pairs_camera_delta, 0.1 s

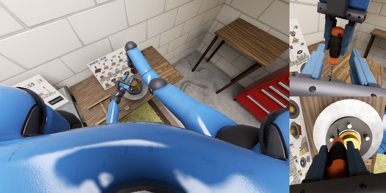R -83 -219 811, 2 38 92, 68 67 -29, 33. L -115 -162 767, 42 -83 37, 91 39 -17, 46. Base. Camera 917, 0 -40 -92

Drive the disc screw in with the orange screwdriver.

R: position x=+0 y=+0 z=+2 rotation rx=+0.0 ry=+10.5 rz=+24.0 grip=-33 | L: position x=+0 y=+0 z=+0 | base forward=+0 left=+0 turn_left=+0.0
